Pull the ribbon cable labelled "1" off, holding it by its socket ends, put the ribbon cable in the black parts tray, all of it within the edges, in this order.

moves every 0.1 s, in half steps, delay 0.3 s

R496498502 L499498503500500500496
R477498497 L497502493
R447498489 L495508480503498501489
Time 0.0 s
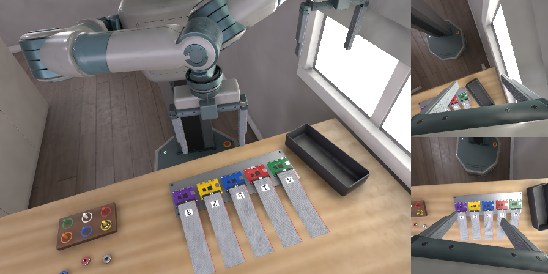C547 R491620354500600500600500508128e410562377 L572602421500600500600500509128e499558388

R412498480 L490518454506496499500
R387498474 L487528427509492500489
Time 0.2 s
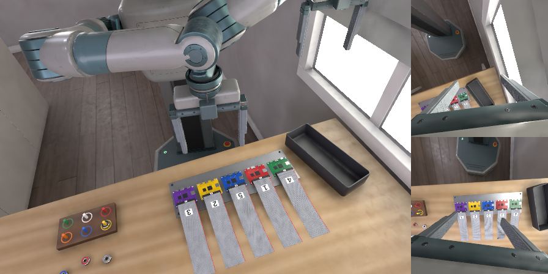C547 R491620354500600500600500508128e410562377 L572602421500600500600500509124e499558388

R375498471 L484538406512490501500
R372498470 L485546393512488503488e471572485
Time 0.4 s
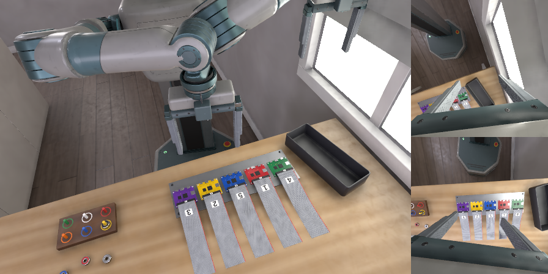C547 R487620353500600500600500508128e407562377 L572603419499600501600500509113e498560388

R373498472 L484550387512488503500e465540496
R377498474 L482550383512488503488e466518502
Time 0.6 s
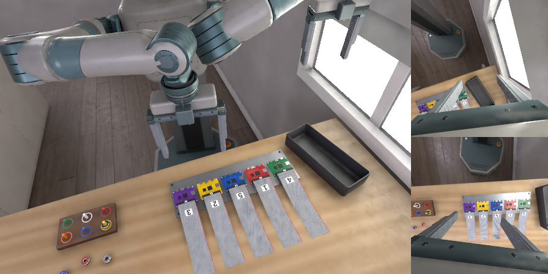C547 R477620350500600500600500508128e399562376 L571606412500600504599500511102e496565386

R391498477 L482550383512488503500e475510503
R413498482 L482550381512488503489e486496504
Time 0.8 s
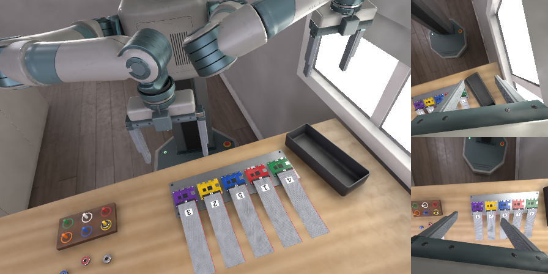C547 R467620347500600500600500508128e389563376 L570610403498600509599500515090e494571385

R444498488 L484550382512488501500e498480505
R472498495 L487548383512488501495e512462508
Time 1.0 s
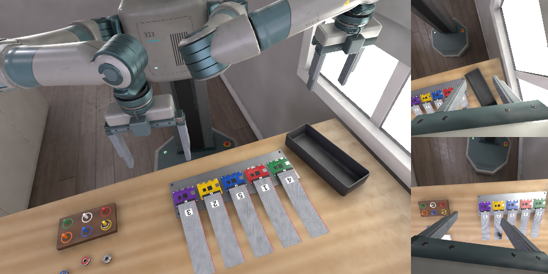C547 R456620345500600500600500509128e380564376 L569614393497599513598501518078e491573385

L487542398510490502500e522464505
L490532419507492501500e528470503
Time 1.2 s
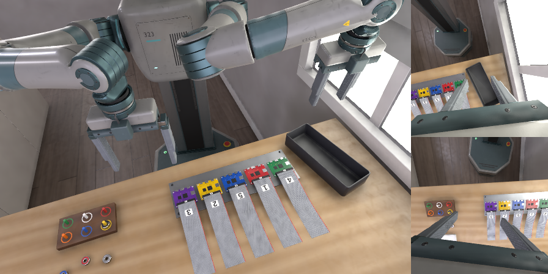C547 R449620343501600500600499508128e373564377 L567618383495598517598501522067e490573385

L493520446503494501500e523478503
hold
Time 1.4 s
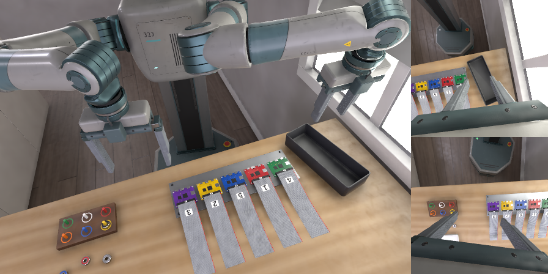C547 R447620343500600500600500508128e370565378 L566623374494597522597500525062e490571386

hold
hold
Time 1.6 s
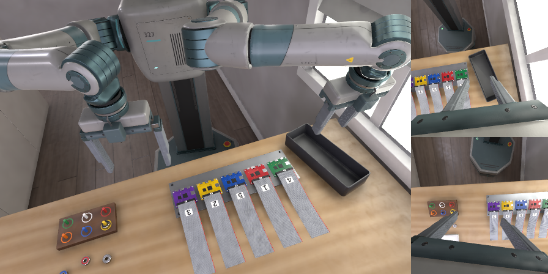C547 R447620343500600500600500508128e370565378 L565626367493597524596500527062e492568386

hold
hold
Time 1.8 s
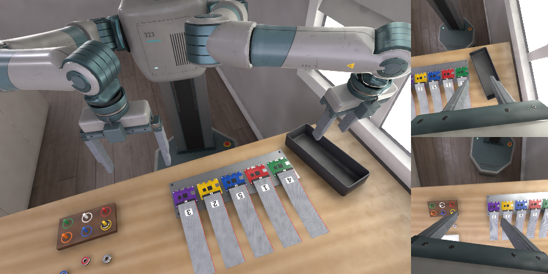C547 R447620343500600500600500508128e370565378 L565626365493597524596500528062e494566386

hold
hold
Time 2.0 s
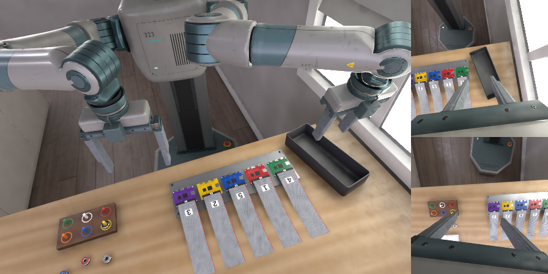C547 R447620343500600500600500508128e370565378 L565626364493597524596500528062e494566386

L502496504
R500496504
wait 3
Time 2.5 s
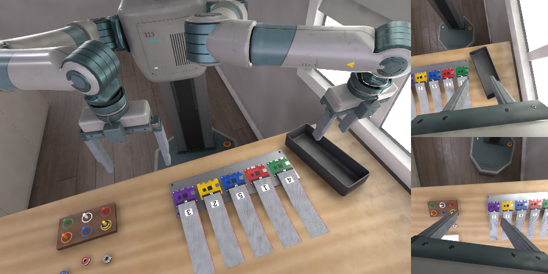C547 R447620343500600500600500508128e370565378 L565626364493597524596500528062e494566386

hold
hold
